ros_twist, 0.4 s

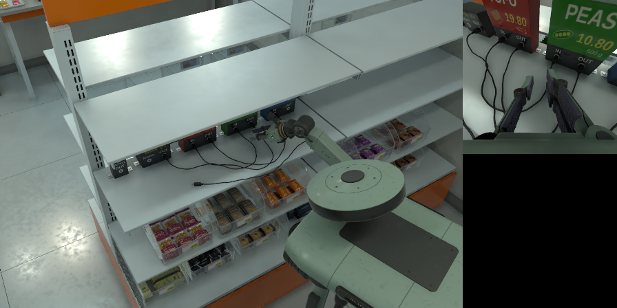R 699 -324 91, 82 11 -56, 15 -99 3, 24. Base. Camera -132 809 1251, 48 -57 -67, -76 -65 1

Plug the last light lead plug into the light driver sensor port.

twist: {linear: {x: 0.006, y: 0.274, z: 0.000}, angular: {x: -0.25, y: -0.07, z: 0.54}}
gripper: {position: 0.024}
cmd_vel: {linear: {x: 0.000, y: 0.000}, angular: {z: 0.000}}
